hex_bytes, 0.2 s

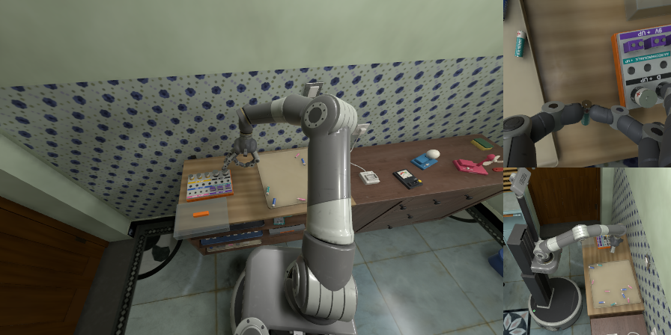R -39 699 572, -7 97 -21, -100 -6 5, 7, tips 0 -17 158, 30 106 171, 0 13 160, -30 106 171. Base. Camera 1652, 0 78 63, 100 0 0

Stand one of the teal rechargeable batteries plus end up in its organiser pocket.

8BF93B80B7C2913951FFF800800800800800800800800800800800800800800800
